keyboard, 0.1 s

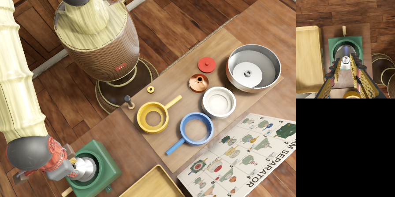R -316 680 23, -14 99 -9, -59 -1 81, 25. Camera 939, -10 94 34, 99 11 0

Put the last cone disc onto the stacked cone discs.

> a1 f6 i1 l1 x8
